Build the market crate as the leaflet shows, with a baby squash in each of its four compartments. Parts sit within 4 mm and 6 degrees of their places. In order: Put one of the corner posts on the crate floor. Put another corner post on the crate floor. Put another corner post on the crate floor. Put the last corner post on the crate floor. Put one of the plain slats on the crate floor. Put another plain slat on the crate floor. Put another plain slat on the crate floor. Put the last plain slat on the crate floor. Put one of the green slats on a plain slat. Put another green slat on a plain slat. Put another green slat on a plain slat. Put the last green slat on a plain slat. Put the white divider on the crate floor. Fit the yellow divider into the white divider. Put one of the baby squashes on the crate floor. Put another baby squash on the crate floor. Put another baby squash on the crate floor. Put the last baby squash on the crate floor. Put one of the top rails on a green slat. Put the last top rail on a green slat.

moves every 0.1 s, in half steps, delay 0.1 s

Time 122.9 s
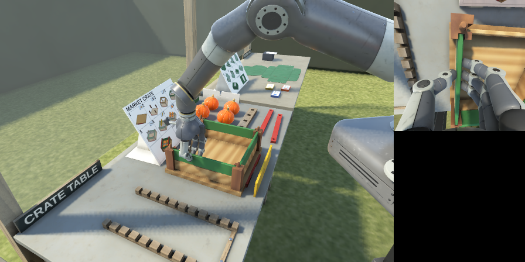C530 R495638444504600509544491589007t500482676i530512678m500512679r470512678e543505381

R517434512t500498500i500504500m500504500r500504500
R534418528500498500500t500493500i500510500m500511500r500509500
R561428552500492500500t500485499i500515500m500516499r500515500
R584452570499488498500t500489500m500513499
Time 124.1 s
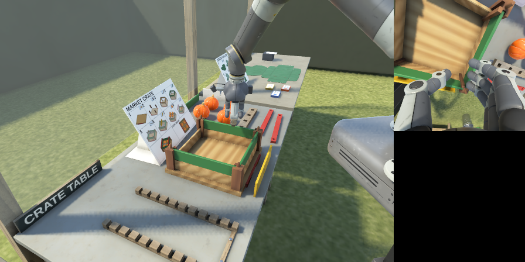C530 R548618486501599513511487599037t500469676i530529678m500529678r470529678e571482409

R615498557502478499500
R618500554502478499500
R620500548503480501500
R623500542503480501500
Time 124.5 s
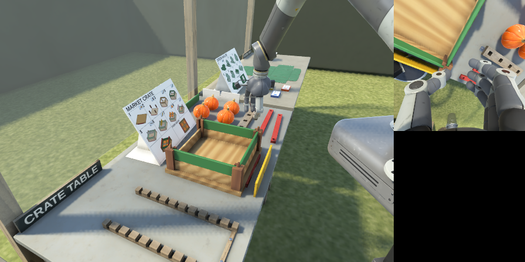C530 R574618498499599514495486599037t500469676i530529678m500529678r470529678e587479421

R625498537503478501500
R624500530502478499500
R624502526502480499500
R621504525503480501500
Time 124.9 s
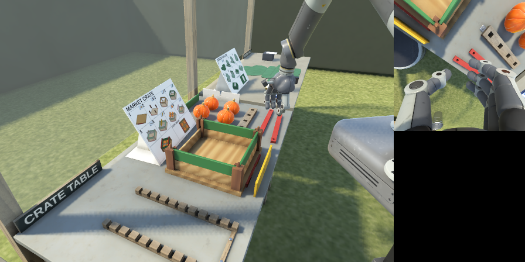C530 R601618506496599515478484596037t500469676i530529678m500529678r470529678e606477429

R619510524503480501500
R613518522503482501500
R604530520502486499500
R588542517500492500500
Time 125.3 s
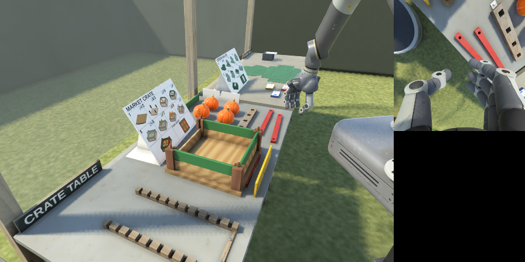C530 R626623511494599516465483592037t500469676i530529678m500529678r470529678e625479436

R559548511500496500500
R532544506
R510528502
R502510499
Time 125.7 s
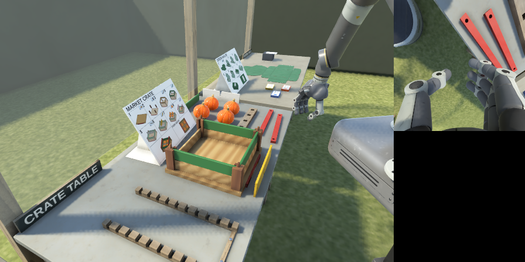C530 R635632513494599516464483592037t500469676i530529678m500529678r470529678e632486441

R499502498
hold
hold
B503500500
B509500500
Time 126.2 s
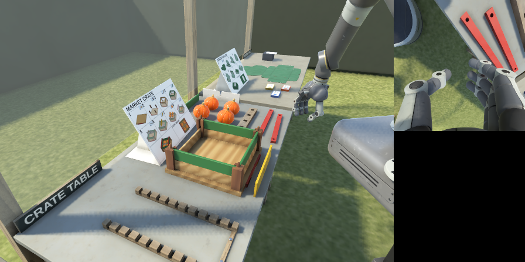C530 R635632513494599516464483592037t500469676i530529678m500529678r470529678e632486441

B519500498
B529500494
B538499490
B546499489
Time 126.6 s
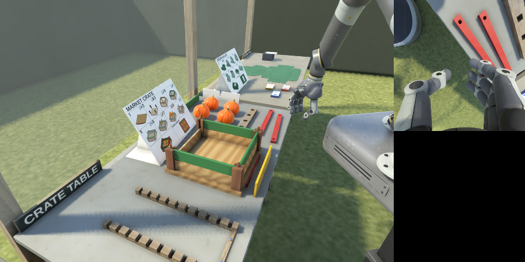C530 R630632522493598516462483591037t500469676i530529678m500529678r470529678e629486453

B553498490
B558498491
B562498494
B565498496
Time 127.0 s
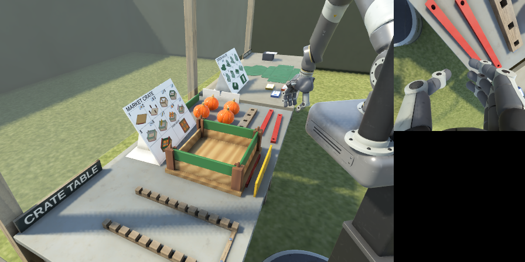C530 R629632546494599516463483591037t500469676i530529678m500529678r470529678e627486478

B567498496
B567498498
B564498499
B560498500
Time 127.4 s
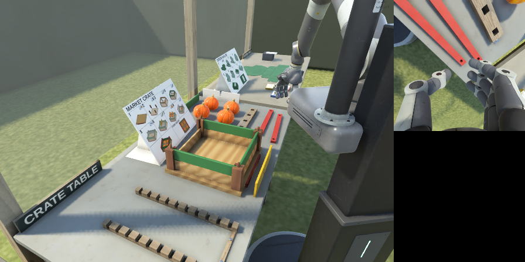C530 R627632576494599516464483592037t500469676i530529678m500529678r470529678e624486508

B556498502
B551498503
B544498504
B535499504
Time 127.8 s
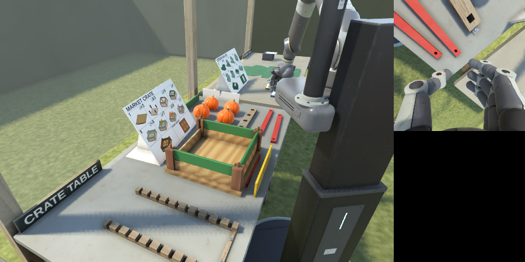C530 R626632600494599516464483592037t500469676i530529678m500529678r470529678e622486530

B526499504
B517499503
B508499502
B503499506
